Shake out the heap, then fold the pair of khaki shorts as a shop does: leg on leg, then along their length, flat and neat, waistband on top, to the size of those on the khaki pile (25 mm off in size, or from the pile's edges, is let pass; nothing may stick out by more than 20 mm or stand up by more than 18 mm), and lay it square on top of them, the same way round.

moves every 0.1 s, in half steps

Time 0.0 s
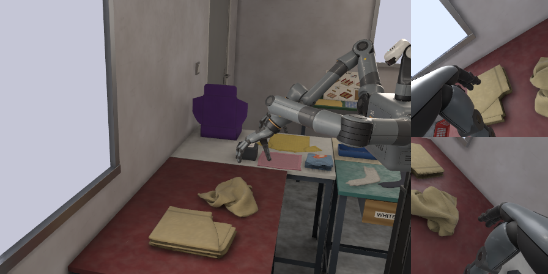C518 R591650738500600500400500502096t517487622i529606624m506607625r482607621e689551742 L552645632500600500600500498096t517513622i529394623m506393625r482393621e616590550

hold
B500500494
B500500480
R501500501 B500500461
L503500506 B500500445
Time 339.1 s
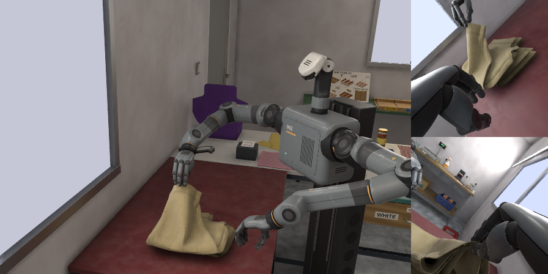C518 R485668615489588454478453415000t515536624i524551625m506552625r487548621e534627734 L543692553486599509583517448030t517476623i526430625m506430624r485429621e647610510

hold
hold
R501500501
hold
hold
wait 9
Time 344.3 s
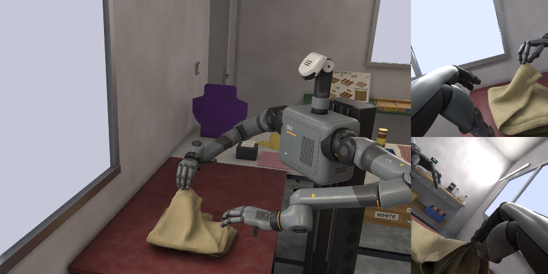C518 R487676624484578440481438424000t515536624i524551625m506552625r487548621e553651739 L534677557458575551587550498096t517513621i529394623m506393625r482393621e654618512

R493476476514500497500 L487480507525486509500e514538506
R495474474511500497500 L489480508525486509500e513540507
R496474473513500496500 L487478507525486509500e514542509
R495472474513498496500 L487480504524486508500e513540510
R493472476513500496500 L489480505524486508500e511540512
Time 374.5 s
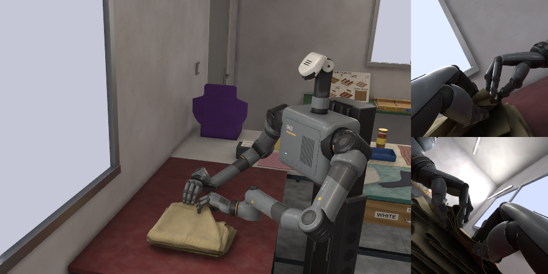C518 R492705646475557422493419442000t515537624i524552625m506553625r487548621e577670732 L503704638430562535564576491002t516467625i524448625m506448624r487452621e593666541

hold
Rm500495497
Rt503512496i500495498m500500498r500505500
Rt502498498i501508500m500509499r499512500
Rt501489500i501515501m500511500r498520500
Rt501487500i502517499m500513500
Rm500510500r499510500
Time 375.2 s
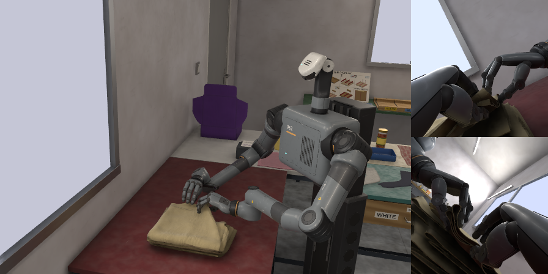C518 R492705646475557422493419442019t517528624i525564626m506564625r486565621e577670732 L503704638430562535564576491002t516467625i524448625m506448624r487452621e593666541

Ri501505499m500505500
Rt500499500 L500500500
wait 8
R500500503
R504498513
R507498524
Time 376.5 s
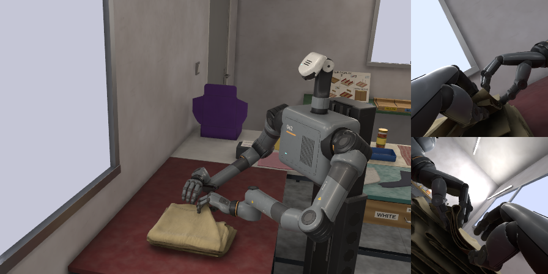C518 R493705647475557422493419442029t517524624i526569625m506569625r485569621e578670732 L503704638430562535564576491002t516467625i524448625m506448624r487452621e593666541

R508498528
R507498530
R508498528
R505496528503500500500t500498500i500502500m500503500r500503500
R495480524511502495500t500494500i501506500m500506500r499506500
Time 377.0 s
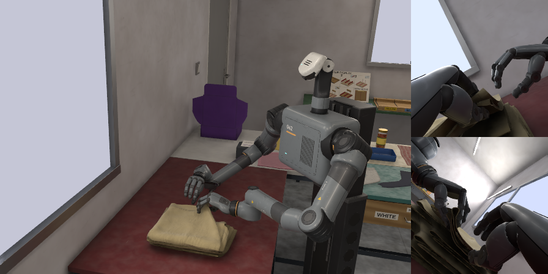C518 R494705656475558422493419441029t517524624i526570625m506570625r485570621e581667735 L503704638430562535564576491002t516467625i524448625m506448624r487452621e593666541

R487464518521504488500
R483458517527504485500
R481456515527504485500i500501500
R481456515527506485500e472432535
R480456511527506485500e466426530
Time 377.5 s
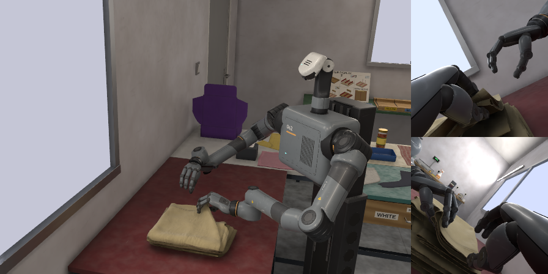C518 R490696661481576437482435426040t517518624i526575625m506575625r485575621e575650746 L503704638430562535564576491002t516467625i524448625m506448624r487452621e593666541

R480458497527504488500e456418526
R481458483527502491500
R479456476527504491500
R478456474528504492500
R478458474530502491500
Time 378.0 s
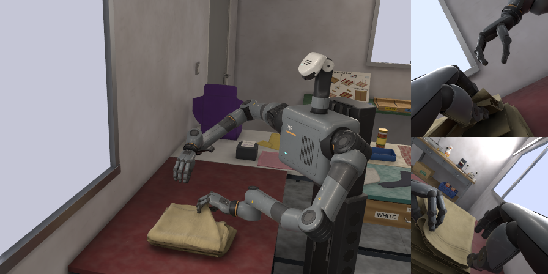C518 R484684659488592463472462412040t517518624i526575625m506575625r485575621e560625750 L503704638430562535564576491002t516467625i524448625m506448624r487452621e593666541

R479460473527502491500
R481462477526502492500e447416468
R482464481524502493500e459448472
R485474490518504496500
R493488496
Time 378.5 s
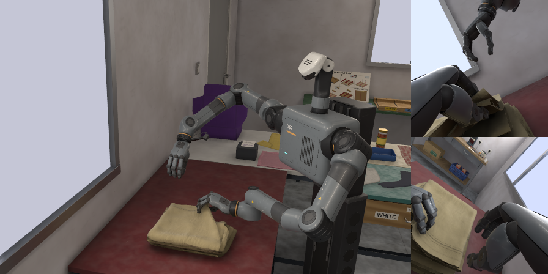C518 R479674654495599486468485406040t517518624i526575625m506575625r485575621e546606743 L503704637430562535564576491002t516467625i524448625m506448624r487452621e593666541

R500496500501500499500
hold
hold
hold
L500504500
L500508500
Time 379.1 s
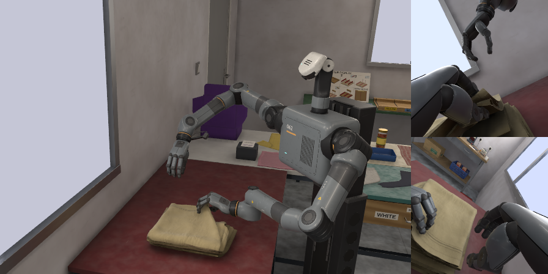C518 R479674654495599487468486406040t517518624i526575625m506575625r485575621e546605743 L503704638430562535564576491002t516467625i524448625m506448624r487452621e593666541

L501510501
L501510501t502480493
Lt502486495i499507497m500500499r500496500
Lt501497498i501493501m500492500r499486501
Lt500505499i501487500m500488500r499484500
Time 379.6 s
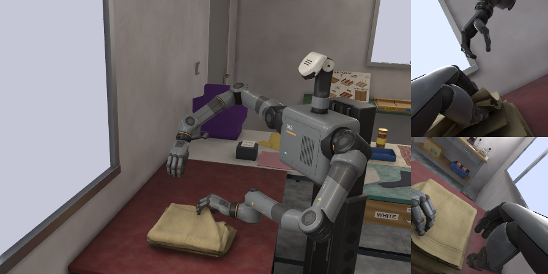C518 R479674654495599487468486406040t517518624i526575625m506575625r485575621e546605743 L503706638430562535564576491004t516466624i524447625m506445624r487447621e594667542

Lt500507499i501486500m500488500r499490500
Lt500508500i501488499r499493499
Lt500503500i500496499m500497500
hold
hold
